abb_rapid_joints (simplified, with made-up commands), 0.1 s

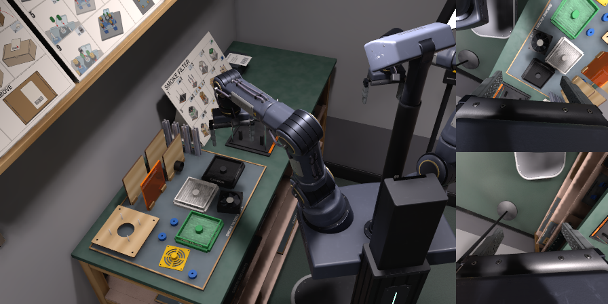R joints -23 10 10 99 -19 83 37, 362 -104 274, 0 0 -100, 0 100 0, 110. L joints 21 -19 -9 103 -20 86 -30, 229 429 281, 0 0 -100, 0 100 0, 110. Torso joints 524. Base. Camera -917 487 1345, 72 -2 -70, -10 -99 -7
T_ROB_R: MoveAbsJ [-23.2,10.1,9.9,98.9,-18.5,82.9,37.3], v10, fine, tool0;
T_ROB_R: g_MoveTo 110.0;
T_ROB_L: MoveAbsJ [21.0,-18.9,-8.6,103.2,-20.2,85.7,-29.6], v10, fine, tool0;
T_ROB_L: g_MoveTo 110.0;
Set_torso [524.3];
Set_base [0.0,0.0,0.0];

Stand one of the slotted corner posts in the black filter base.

Set_base [7.0,16.4,-5.3];
